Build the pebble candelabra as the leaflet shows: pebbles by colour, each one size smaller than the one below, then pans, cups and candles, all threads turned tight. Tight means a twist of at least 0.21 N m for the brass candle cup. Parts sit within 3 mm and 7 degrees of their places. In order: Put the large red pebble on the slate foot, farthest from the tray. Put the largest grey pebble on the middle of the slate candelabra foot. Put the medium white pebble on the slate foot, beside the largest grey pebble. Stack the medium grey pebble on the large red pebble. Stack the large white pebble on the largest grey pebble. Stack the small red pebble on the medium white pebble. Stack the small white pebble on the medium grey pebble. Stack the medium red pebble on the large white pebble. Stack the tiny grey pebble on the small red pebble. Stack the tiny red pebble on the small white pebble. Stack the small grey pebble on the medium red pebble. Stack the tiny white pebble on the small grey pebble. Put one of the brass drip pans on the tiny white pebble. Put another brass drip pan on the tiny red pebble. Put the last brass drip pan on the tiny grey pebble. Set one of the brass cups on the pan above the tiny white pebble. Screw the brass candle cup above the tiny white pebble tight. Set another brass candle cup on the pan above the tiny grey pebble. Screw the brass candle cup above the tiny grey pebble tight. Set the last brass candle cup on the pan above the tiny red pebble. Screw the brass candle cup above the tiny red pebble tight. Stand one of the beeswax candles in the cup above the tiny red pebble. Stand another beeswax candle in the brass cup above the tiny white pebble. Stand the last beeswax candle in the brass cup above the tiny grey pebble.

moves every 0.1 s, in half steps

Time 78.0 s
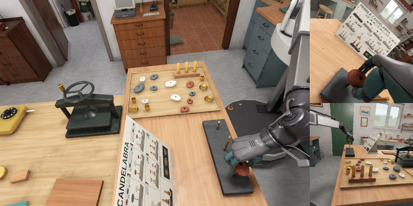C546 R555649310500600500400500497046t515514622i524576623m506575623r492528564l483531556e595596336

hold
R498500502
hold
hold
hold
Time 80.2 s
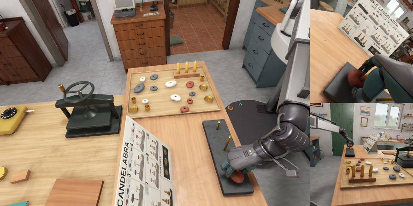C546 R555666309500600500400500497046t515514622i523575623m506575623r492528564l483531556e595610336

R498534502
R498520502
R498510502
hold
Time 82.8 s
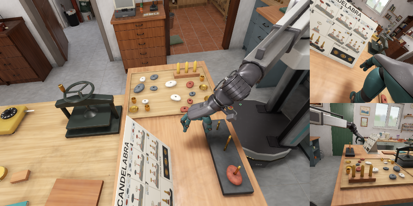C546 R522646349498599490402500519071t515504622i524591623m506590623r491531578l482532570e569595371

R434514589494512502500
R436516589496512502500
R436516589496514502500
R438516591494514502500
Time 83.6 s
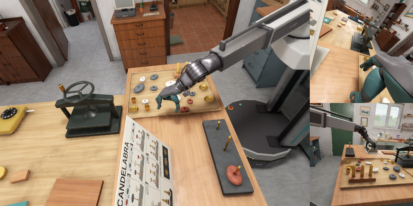C546 R496653387493598482407500537071t515504622i524591623m506590623r491531578l482532570e547601401

R447516598494514504500
R449516598496514504500
R452516596496514504500
R453516598496514504500
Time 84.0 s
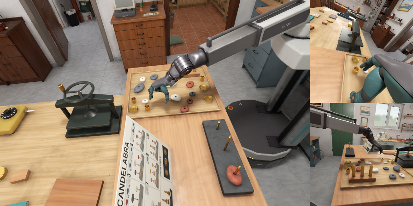C546 R485657407490597479411500546071t515504622i524591623m506590623r491531578l482532570e539605418

R455516600496514504500
R455516600496514504500
R455516600496514504500
R457516600496514504500
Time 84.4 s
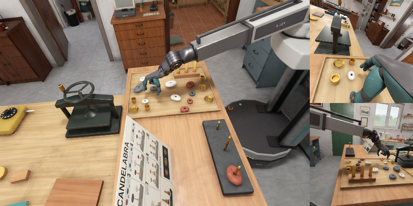C546 R476660425486596477416500554071t515504622i524591623m506590623r491531578l482532570e531609434

R457516600496512504500
R457516600496514504500
R460514596496514504500
R464514588496512504500
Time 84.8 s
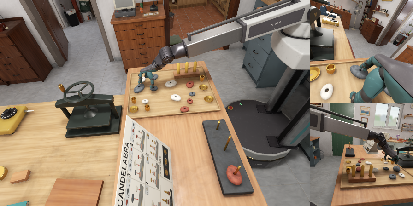C546 R466664449481595475422501563071t515504622i524591623m506590623r491531578l482532570e523613451

R471512571496510504500
R480508549
R487504529500504502500
R493502516
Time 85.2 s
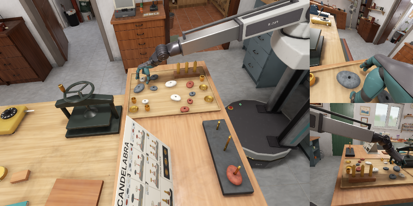C546 R461666460478594474425501566071t515504622i524591623m506590623r491531578l482532570e519615460

R498500508
hold
hold
R500500502
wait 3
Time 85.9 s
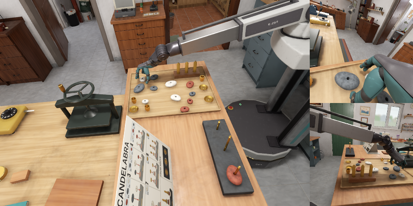C546 R460666461477594474426500567071t515504622i524591623m506590623r491531578l482532570e519615460

R483514483500492500500
R467530466500484500500
R469544471500486500500
R483546483500492500500
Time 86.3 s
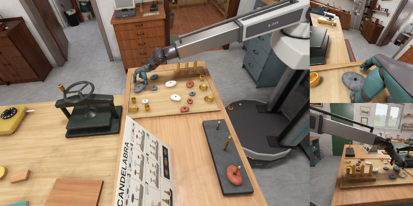C546 R456671455479594473421500561071t515504622i524591623m506590623r491531578l482532570e514620458

R494538494498496500500
R498522500
R500510504
hold
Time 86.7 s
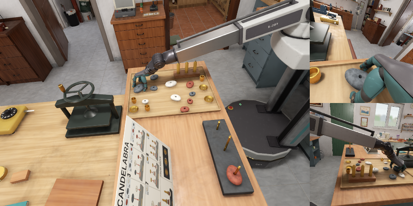C546 R455677454480594472419500559071t515504622i524591623m506590623r491531578l482532570e513625458

R502502502500500500500m500501500
hold
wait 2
Rt500504500i500497500m499497500
Rt500507500i500493500m499493500
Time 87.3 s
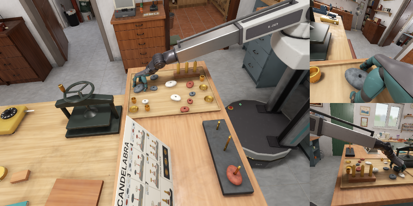C546 R455677454480594472419500559070t515505622i524590623m507591623r491531578l482532570e514625458

Rt500510500i500490500m499490500
Rt500510500i500490500m500488500
Rm500488500
Rt500494500i500499500m500495500
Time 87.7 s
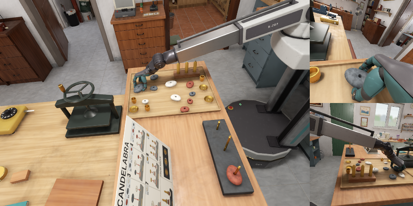C546 R455677455479594472419500559054t515512622i524580623m507581623r491531578l482532570e514625458

Rt500499499i500496500m499498499
Rt501511499i499492500m499494499r500499496l501500498
Rt501522496i499487499m499488497l501499496
Rt502523496i499486499m499487497r500499496l502499496
R500490500t502525495i499483498m499484497r500499496l502500496
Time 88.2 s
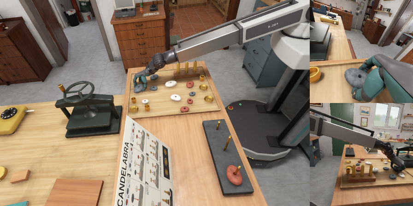C546 R455677455480594472419500559050t515514622i524578623m507579622r491530575l483531566e514625458

R502468498r500499496l502500496
R513448485500498500500t502526494m500486497r500499496l501499496
R534438462500494500500r500499496l500499496
R553442442500490500500m500488497r500499496l500499496
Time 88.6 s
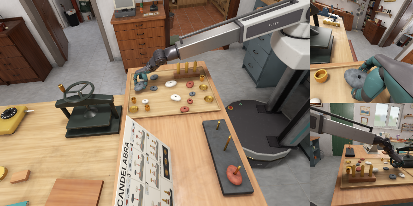C546 R458668450480594472418500558050t515512623i524577623m507578623r491529571l484531561e517617455

R559446433500488500500r500499496
R559450431498488500500r500499496l500500498
R559450431498488500500r500500496
R561448429500488500500
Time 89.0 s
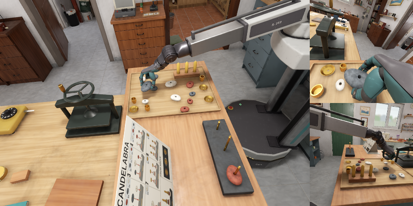C546 R471658436482594470414500551050t515512623i524577623m507578623r492528567l483530557e530608445

R561450429500486500500
R559452429498486500500r500500497l501501500
R559450429498488498500
R561452429500488498500
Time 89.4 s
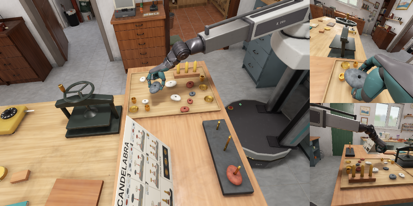C546 R484647420485594469409500542050t515512623i524577623m507578623r492528565l483531556e542599434

R561456429500488500500
R563462427498486500500
R564466425498486498500
R566468423498486498500
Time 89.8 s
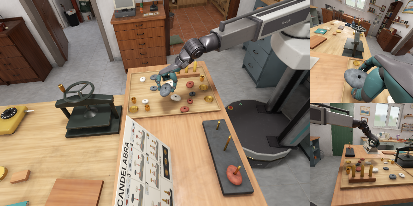C546 R498639404488594468406500534050t515512623i524577623m507578623r492528565l484531556e554592424

R566472423500486500500
R566478423500486500500
R566482423498488500500
R566488421498488498500
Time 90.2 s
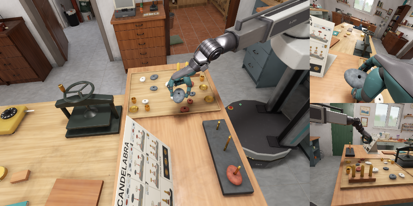C546 R513635387491594467403499525050t515512623i524577623m507578623r492528565l484531556e566588412

R566492421498486498500
R566496421500486500500
R566500423500486500500
R568504421498486498500
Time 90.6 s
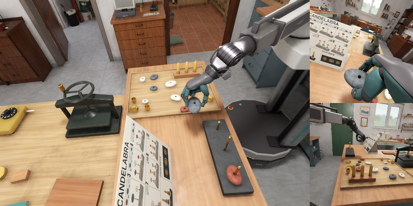C546 R527634369494594467401499515050t515512623i524577623m507578623r492528565l484531556e578587401

R566506423498486498500
R566506423498486500500
R566506423500486500500
R565506425500486498500
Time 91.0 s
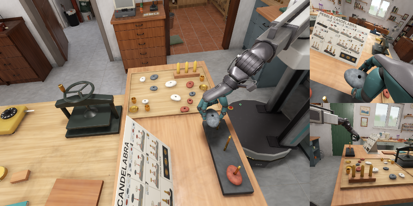C546 R542636352498594466400499505050t515512623i524577623m507578623r492528565l484531556e589589389

R561504427498486498500
R551504438498490500500
R536502456498492500500
R521502475
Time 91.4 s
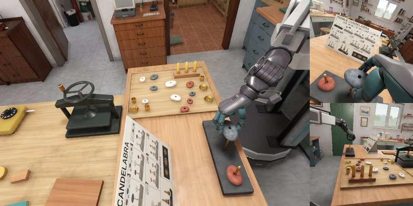C546 R553637339500594466400499498050t515512623i524577623m507578623r492528565l484531556e597590380

R508506490
R500506500
hold
R498498504500498500500
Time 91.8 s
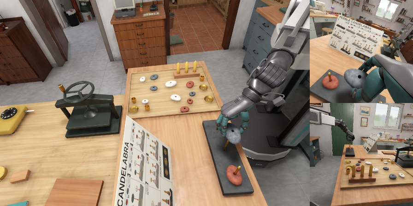C546 R555638337501594465400500497050t515512623i524577623m507578623r492528565l484531556e597591378

hold
hold
hold
R502506504
R504514506
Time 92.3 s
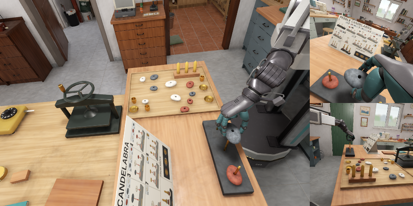C546 R555639337501594466400500496050t515512623i524577623m507578623r492528565l484531556e598591379

R502514506
R498510506
R496508504
R496506502
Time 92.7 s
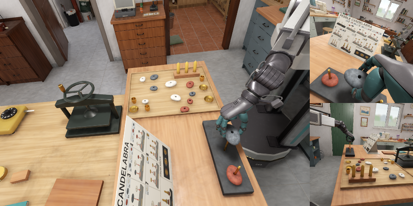C546 R555642338501594466400500496050t515512623i524577623m507578623r492528565l484531556e598594379

R498504502
hold
hold
hold
R498502502
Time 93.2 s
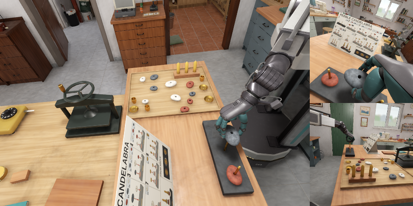C546 R555643338501594466400500496050t515512623i524577623m507578623r492528565l484531556e598594379

R498506502
hold
Rt503527493i498485498r500501498l500500501
hold
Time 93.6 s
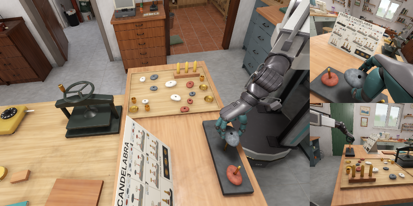C546 R555644338501594466400500496050t515512623i524577623m507578623r492528565l483531556e598595379

hold
R498518504
R500540504
R500556502
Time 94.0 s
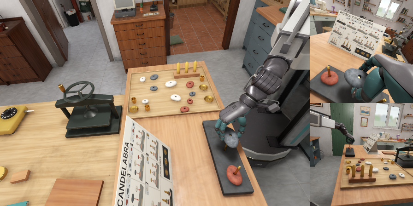C546 R555647338501594466400500496050t516513623i524577623m507578623r492529564l483531556e598599379

R498560502
R498564502
R498564504
R500556502
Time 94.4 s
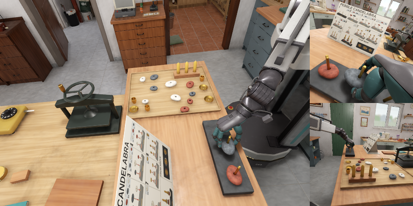C546 R555662338501594465400500496050t516513623i524577623m507578623r492529564l483531556e597611379

R500548502
R500534502
R498520504
R498506502
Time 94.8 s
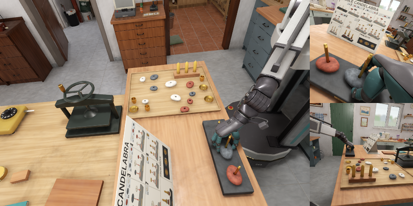C546 R555670338501594465400500496050t516513623i524577623m507578623r492529564l483531556e597617379

R498500502t501526493
hold
hold
Rt500513498i499492499m500494499r500500499
Rt501500500i500499500m500499500r500500501l501500500
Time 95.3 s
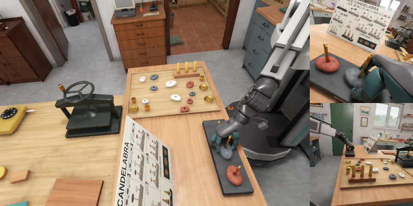C546 R555670338501594466400500496050t515513623i523578623m507578623r492529564l483531556e597618379

R498496502t500499500i500501500m500501500r499500500l500500499
R498492502r500500499l499500500
R500474502t500500499i500501500m500501500r500500499l500500501
R500450502t500499500i500501500l500500501
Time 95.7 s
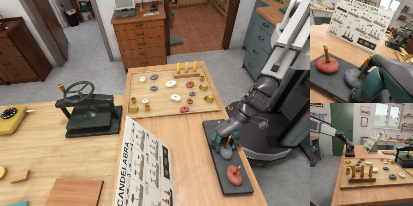C546 R555668338501594465400500496053t516511623i524579623m507580623r492529565l482531556e597616379

R498426504t500495500i500505500m500505500r500500501
R498408504t500494500i500509500m500508500r500500505l500499505
R498398502i500509500m500508500r500499506l500500509
R496398506r499502508l500501510
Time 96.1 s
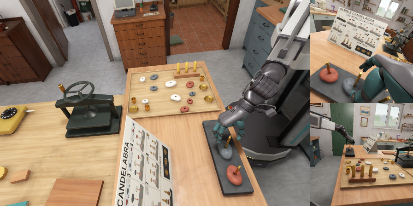C546 R555650338501594466400500496067t516506622i524588623m507587623r492529569l482530561e598600379

R485410525502494500500r499502506l500501507
R472430547506486500500r500502505l500502504
R461470568508480500500t499501500r500501503l500501502
R452508582508476500500r500501502l500501502
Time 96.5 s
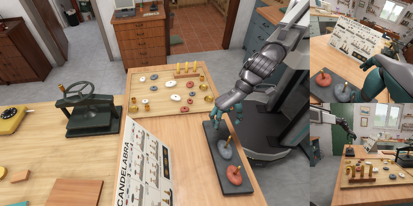C546 R551635345503595468401500490069t516505622i524589623m507589623r492531576l482532567e593588387

R450526590508474500500l500500503
R450530590508474502500
R450532590510474502500
R450532588510474502500
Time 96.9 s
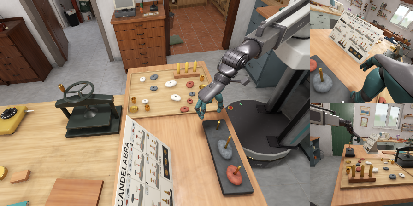C546 R540642366508597476405500468068t515506622i524589623m507589623r491532578l482532570e581592405

R450530588510474504500
R450532590510474504500
R452532590508472504500
R452532588508472504500
